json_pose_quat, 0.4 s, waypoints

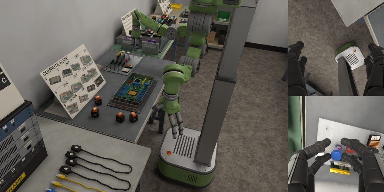R 589 -260 120, 1 0 -100, -24 97 0, 19, tips 18 -18 147, 18 18 146, -18 20 147, -18 -19 147. L 115 607 180, 0 0 -100, 81 -58 0, 126, tips 18 74 147, 18 -74 147, -18 -74 147, -18 74 147. Base. Camera -8 1360 863, 24 -78 -58, -94 -33 4
{"right": {"position": [0.589, -0.260, 0.120], "rotation": [0.005, -0.119, 0.993, -0.002], "gripper": 0.019, "thumb": [0.018, -0.018, 0.147], "index": [0.018, 0.018, 0.146], "middle": [-0.018, 0.020, 0.147], "ring": [-0.018, -0.019, 0.147]}, "left": {"position": [0.115, 0.607, 0.180], "rotation": [0.001, 0.889, 0.457, 0.000], "gripper": 0.126, "thumb": [0.018, 0.074, 0.147], "index": [0.018, -0.074, 0.147], "middle": [-0.018, -0.074, 0.147], "ring": [-0.018, 0.074, 0.147]}, "base": [0.000, 0.000, 0.000]}

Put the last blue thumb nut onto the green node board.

{"right": {"position": [0.558, -0.166, 0.120], "rotation": [0.003, -0.427, 0.904, 0.000], "gripper": 0.020, "index": [0.018, 0.018, 0.147], "middle": [-0.018, 0.014, 0.145], "ring": [-0.018, -0.014, 0.145]}, "left": {"position": [0.115, 0.607, 0.179], "rotation": [0.002, 0.889, 0.457, 0.000]}}
